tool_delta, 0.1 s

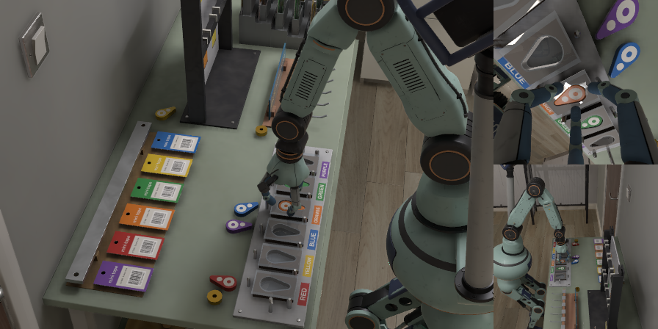R 87 1279 1236, -2 100 1, -35 -2 94, 44, tips 0 -30 147, 26 15 147, -26 15 147. Base. Camera 2121, 0 68 73, 100 0 0

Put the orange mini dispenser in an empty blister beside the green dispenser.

R500500499500500500501t500499500i501500500m499501500
